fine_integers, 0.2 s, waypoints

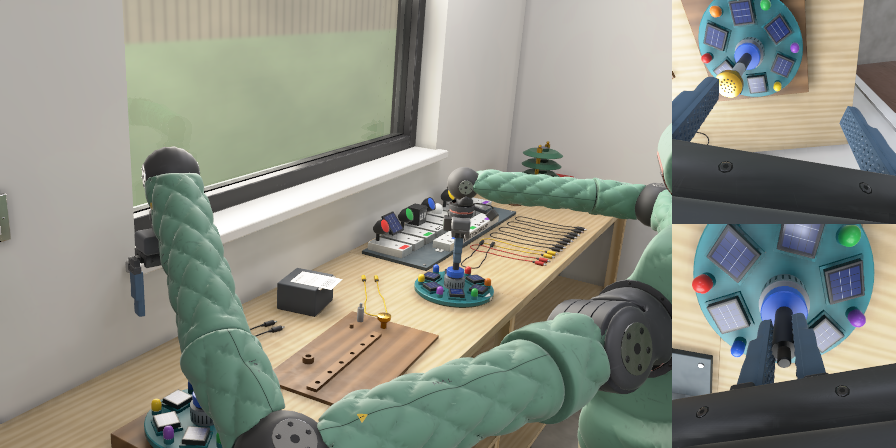R 823 -233 106, 0 0 -100, -72 69 0, 16. L 547 715 309, 0 0 -100, 0 100 0, 110. Base. Camera -465 1154 804, 76 -57 -31, -59 -81 4
82275,-23343,10614,12361,-28854,-25,1647,54667,71457,30896,26,-31390,-7,11000,0,0,0

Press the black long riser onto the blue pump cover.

82293,-23339,10425,12371,-28858,-33,3147,54624,71478,30931,25,-31410,-17,11000,3,-4,1
